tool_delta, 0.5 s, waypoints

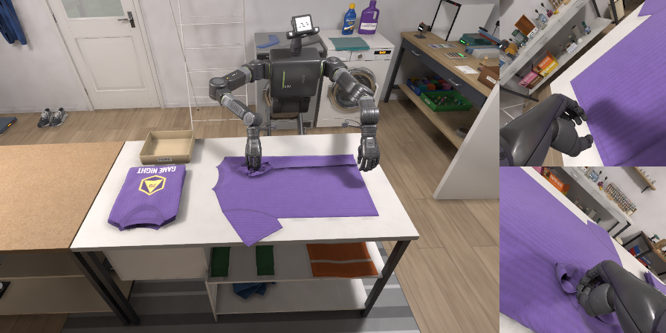R 11 904 1058, 0 100 -1, 1 -1 -100, 0, tips 16 45 121, 22 58 125, 4 57 124, -12 55 122, -28 57 109. L 477 846 975, 0 99 13, -1 -13 99, 26, tips 15 -26 125, 21 -68 125, 4 -68 125, -13 -68 122, -28 -70 109. Base. Camera 925, -2 65 76, 100 3 0

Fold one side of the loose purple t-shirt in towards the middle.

R500501490500500500501t501507497i499493498m500499500r500498500l500499500 L500500500500500500499t500500501i500500500m500499500r500500500l500499500 B501500500
